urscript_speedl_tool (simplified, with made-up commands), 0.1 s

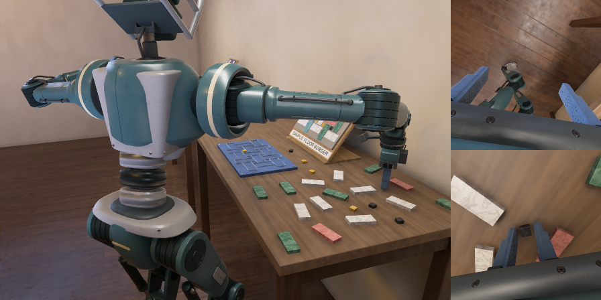R 485 466 889, 0 100 0, 49 0 87, 27. L -420 333 1281, 0 100 0, 86 0 50, 110. Base. Camera 485, -1 36 93, 100 3 0

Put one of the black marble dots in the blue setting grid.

right: speedl(in_tool([0.000, -0.002, -0.004, 0.00, 0.00, 0.00]), a=5)
right: rq_move(255)
left: speedl(in_tool([0.000, 0.000, 0.000, 0.00, 0.00, 0.00]), a=5)
left: rq_move(0)
set_base([0.000, 0.000, 0.00])
